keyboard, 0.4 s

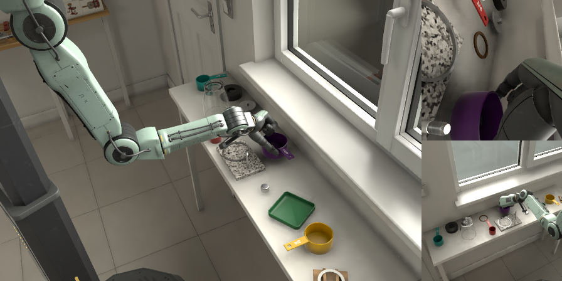R 106 998 1190, 60 80 -1, 1 0 100, 56, tips 20 5 149, 19 109 150, 8 53 83, -14 49 74. Base. Camera 1064, -7 63 77, 99 11 0

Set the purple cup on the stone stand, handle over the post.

> a55 r55 w2 e4 x15 thumb 0 2 0 index 0 -1 0 middle 0 0 -4 ring 0 1 -4
